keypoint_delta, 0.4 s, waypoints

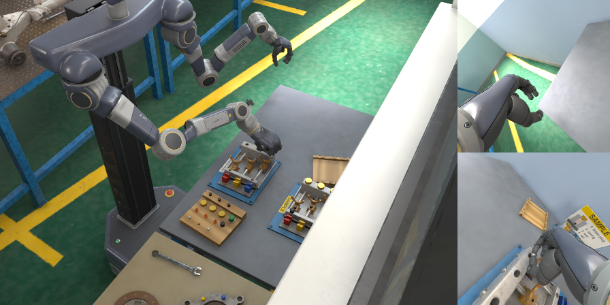R 135 1283 1265, 5 100 -1, 97 -5 -22, 1, tips 17 34 106, 19 56 108, 7 45 66, -10 41 59, -22 40 53. L 204 1138 1663, 0 100 0, -86 0 -51, 32, tips 15 -23 124, 23 -70 125, 6 -70 125, -10 -40 66, -22 -39 59. Base. Camera 1358, -1 71 70, 100 2 0

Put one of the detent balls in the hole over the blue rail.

R501507499505501499496501501m500500500r500500500l500500500 L500500500496500498504500502t500500500i500499500m500500500r500500500l500500500 B500500500
